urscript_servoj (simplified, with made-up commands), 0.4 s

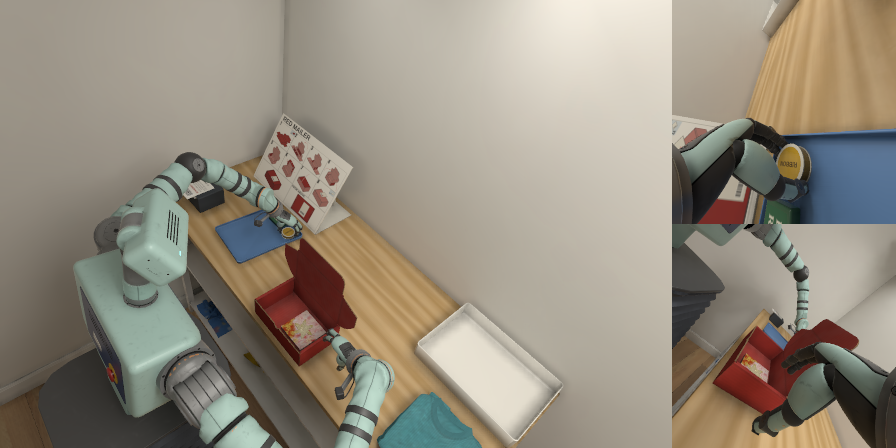R joints 16 74 -3 114 142 -74 -36, 408 -263 951, 7 33 -94, 19 92 34, 70, tips 13 -2 104, 18 80 106, 4 81 105. L joints 100 52 -130 70 -16 14 110, 647 266 817, 12 13 -98, -71 71 0, 42, tips 13 -11 105, 18 -65 105, 3 -64 105. Torso joints 216. Base. Camera -47 -635 2012, 51 49 -70, 76 -64 11
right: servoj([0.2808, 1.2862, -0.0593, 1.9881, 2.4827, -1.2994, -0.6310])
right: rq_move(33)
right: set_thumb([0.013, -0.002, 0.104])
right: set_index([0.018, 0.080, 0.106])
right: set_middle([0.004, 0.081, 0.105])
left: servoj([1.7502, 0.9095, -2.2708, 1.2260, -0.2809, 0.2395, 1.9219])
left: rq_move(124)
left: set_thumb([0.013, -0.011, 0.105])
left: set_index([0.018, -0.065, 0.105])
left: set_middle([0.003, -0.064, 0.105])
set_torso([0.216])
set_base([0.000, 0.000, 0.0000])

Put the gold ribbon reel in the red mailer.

right: servoj([0.2791, 1.2865, -0.0577, 1.9892, 2.4830, -1.2989, -0.6315])
left: servoj([1.8356, 0.9432, -2.3216, 1.3202, -0.2804, 0.2254, 1.9445])
left: rq_move(170)
left: set_thumb([0.014, -0.024, 0.103])
left: set_index([0.018, -0.057, 0.104])
left: set_middle([0.003, -0.059, 0.104])
set_base([0.000, 0.000, 0.0002])
